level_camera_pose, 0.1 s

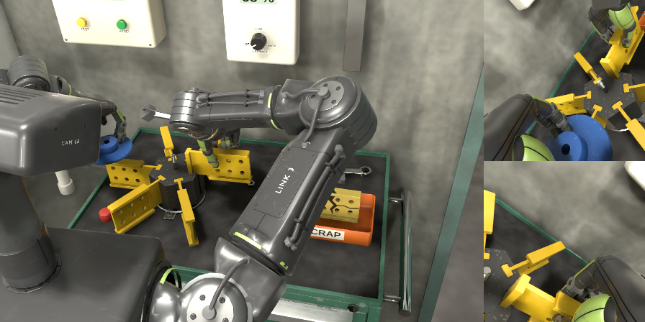R -93 678 877, 3 100 3, 33 -4 94, 0, tips 14 37 124, 23 51 126, 5 53 125, -11 43 55, -22 42 51. L -325 625 885, 0 100 0, -70 0 -72, 39, tips 15 -20 124, 24 -74 125, 6 -74 125, -10 -43 56, -22 -42 51. Base. Camera 1762, -4 62 79, 100 6 0
R477669469503600503533496594000t500500500i500500500m500500500r500500500l500500500 L419656471500600500430500428039t500500500i500500500m500500500r500500500l500500500 B500500500

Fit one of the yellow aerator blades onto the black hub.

R477670469504600503533496594000t503516494i498490496m500494496r500499500l501500501 L419656471500600500430500428024t502481496i499510498m500510497l501500500
